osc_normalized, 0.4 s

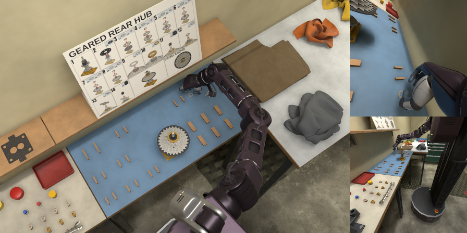R 517 -409 843, 0 0 -100, 76 65 0, 12, tips 14 21 90, 15 55 90, 5 37 61, -8 34 55, -18 33 49. Base. Camera 16 119 2256, 30 -26 -92, -67 -74 -1

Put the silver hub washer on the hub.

[0.028, -0.045, -0.074, 0.005, -0.003, -0.009, 0.65, 0.000, 0.000, 0.000, 0.002, 0.008, 0.002, 0.000, -0.006, 0.003, 0.000, 0.000, 0.000, -0.006, 0.000, 0.003, 0.000, 0.000, 0.000]
